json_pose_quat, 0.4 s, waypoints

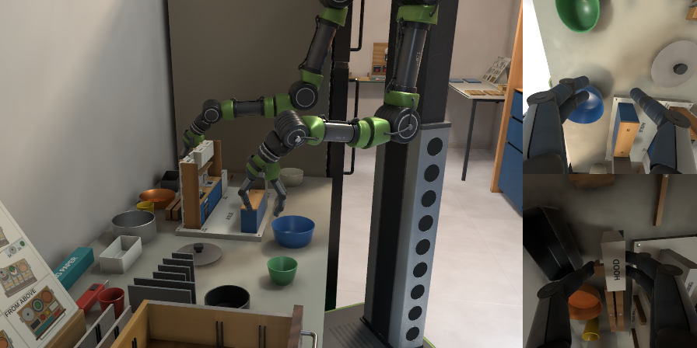R 576 -378 92, 0 0 -100, -87 49 0, 34, tips 0 -26 145, 12 25 146, -12 25 146. L 524 220 151, 0 0 -100, 87 -50 0, 58, tips 0 38 145, 12 -37 147, -12 -37 147. Base. Camera 932 1297 640, -33 -89 -32, -94 35 0
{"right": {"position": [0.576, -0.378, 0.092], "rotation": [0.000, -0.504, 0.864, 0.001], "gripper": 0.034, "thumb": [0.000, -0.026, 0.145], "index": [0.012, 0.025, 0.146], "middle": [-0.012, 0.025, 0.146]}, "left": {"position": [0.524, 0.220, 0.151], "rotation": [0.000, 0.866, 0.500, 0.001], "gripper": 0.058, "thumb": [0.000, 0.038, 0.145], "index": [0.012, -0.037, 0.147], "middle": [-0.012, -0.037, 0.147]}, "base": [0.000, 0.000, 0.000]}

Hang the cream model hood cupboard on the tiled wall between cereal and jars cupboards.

{"right": {"position": [0.584, -0.370, 0.127], "rotation": [-0.002, -0.504, 0.864, 0.000], "gripper": 0.020, "thumb": [0.000, -0.011, 0.139], "index": [0.012, 0.012, 0.143], "middle": [-0.012, 0.011, 0.142]}, "left": {"position": [0.525, 0.220, 0.151], "gripper": 0.059, "middle": [-0.012, -0.038, 0.147]}}
